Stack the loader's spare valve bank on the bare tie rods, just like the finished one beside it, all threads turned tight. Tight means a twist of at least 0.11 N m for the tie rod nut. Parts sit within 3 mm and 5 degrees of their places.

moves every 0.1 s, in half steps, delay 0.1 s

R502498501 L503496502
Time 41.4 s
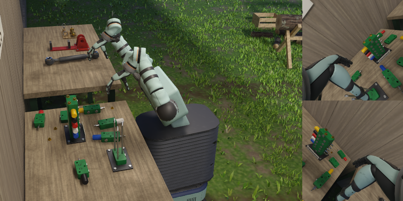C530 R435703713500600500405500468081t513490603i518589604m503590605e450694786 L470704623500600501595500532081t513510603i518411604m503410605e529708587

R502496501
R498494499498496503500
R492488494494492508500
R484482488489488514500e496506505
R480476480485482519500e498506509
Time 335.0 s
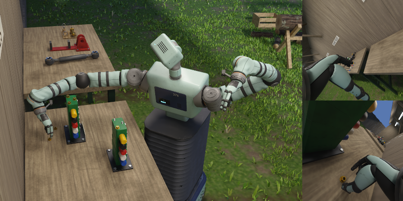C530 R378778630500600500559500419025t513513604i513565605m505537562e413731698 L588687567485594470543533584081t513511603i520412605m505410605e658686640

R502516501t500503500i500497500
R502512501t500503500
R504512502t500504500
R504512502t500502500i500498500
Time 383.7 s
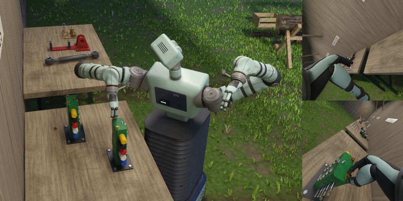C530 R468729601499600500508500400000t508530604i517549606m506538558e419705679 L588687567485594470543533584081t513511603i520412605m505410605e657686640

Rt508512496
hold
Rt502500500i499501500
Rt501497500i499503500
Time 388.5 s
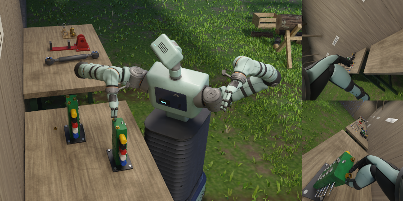C530 R468729601499600500508500400008t509526604i517554605m506538558e419705679 L588687567485594470543533584081t513511603i520412605m505410605e657686640

Rt496507500i504494500
Rt503509499i498491499
Rt509512498i495488497
Rt511508499
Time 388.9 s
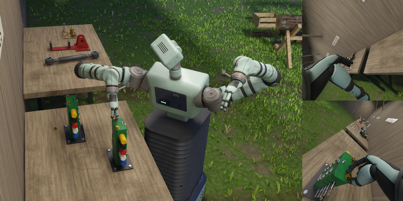C530 R468729601499600500508500400000t504533604i522547605m506538558e419705679 L588687567485594470543533584081t513511603i520412605m505410605e657686640

Ri496493498
hold
Rt509508498i496492497
Rt509509497i497491496
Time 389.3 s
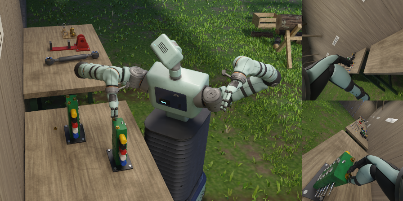C530 R468729601499600500508500400000t507532605i519548606m506538558e419705679 L588687567485594470543533584081t513511603i520412605m505410605e657686640

Rt509510496i497490496
hold
Rt508512495
Ri499489496
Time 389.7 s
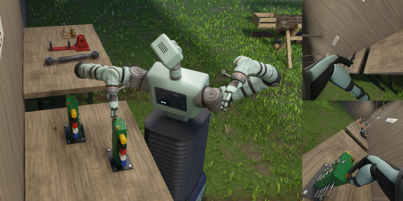C530 R468729601499600500508500400001t510530605i515549606m506538558e419705679 L588687567485594470543533584081t513511603i520412605m505410605e657686640

Rt503500500i498501500
Rt502498500i498503500
Rt502495500i499505500
Rt500496499i500503499
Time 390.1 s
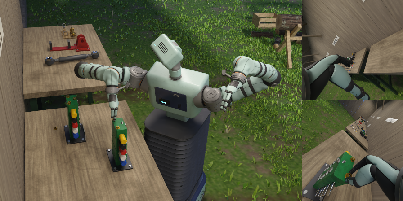C530 R468729601499600500508500400005t512528605i513552606m506538558e419705679 L588687567485594470543533584081t513511603i520412605m505410605e657686640

Rt495498499i504502499
Rt491502500i509498500
Rt489505500i510496500
Rt493506500i507494500
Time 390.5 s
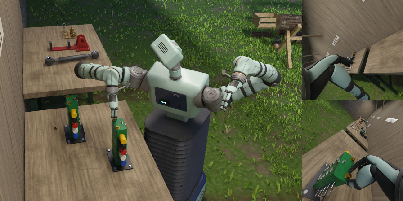C530 R468729601499600500508500400007t507526604i519554606m506538558e419705679 L588687567485594470543533584081t513511603i520412605m505410605e657686640

Rt500508500i501492499
Rt507511499i496489498
Rt509512498i494488496
Rt510507499i496493498
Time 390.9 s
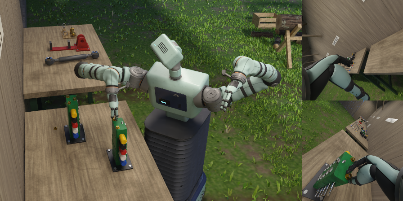C530 R468729601499600500508500400000t504533604i522546605m506538558e419705679 L588687567485594470543533584081t513511603i520412605m505410605e657686640

Rt510507498i496493497
hold
Rt509509497
Rt509510496i497491496
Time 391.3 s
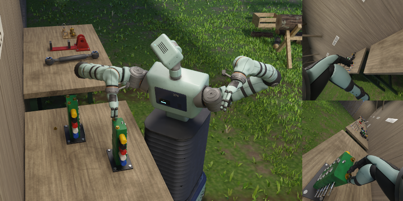C530 R468729601499600500508500400000t507531605i519548606m506538558e419705679 L588687567485594470543533584081t513511603i520412605m505410605e657686640

Ri497490496
Rt508511495
hold
Rt506513495
